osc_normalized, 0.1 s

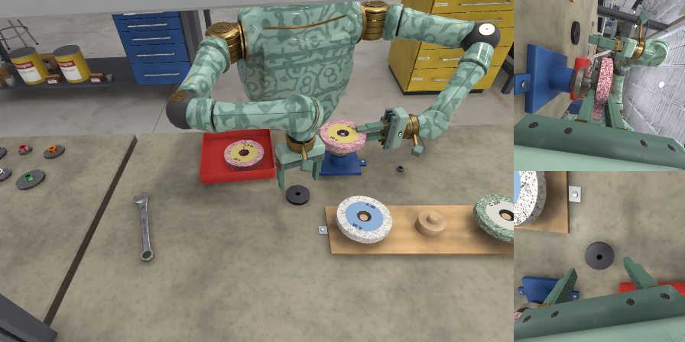R 495 -136 67, -1 0 -100, 7 -100 0, 85. L 410 69 108, -10 -99 -1, -1 0 100, 19. Base. Camera 1037 -335 678, -70 12 -71, 22 97 -6

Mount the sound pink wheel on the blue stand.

[0.000, 0.000, 0.000, 0.000, 0.000, 0.000, -0.54, -0.003, 0.002, -0.032, 0.000, 0.000, 0.000, 1.00, 0.000, 0.000, 0.000]
